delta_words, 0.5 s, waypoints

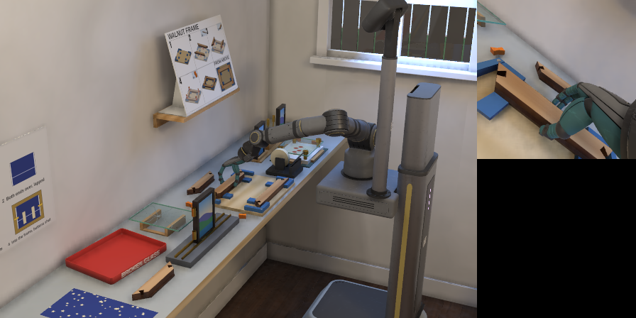R -37 1069 2469, -9 98 -18, -90 -1 44, 43, tips 13 11 105, 18 67 106, 3 67 106. Base. Camera 1102, 0 37 93, 100 0 0

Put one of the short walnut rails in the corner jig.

R left 54 up 43 away 23 tipaway 6 ccw 2 tipright 3 open 4t500497500i500503500m500503500 B500500500
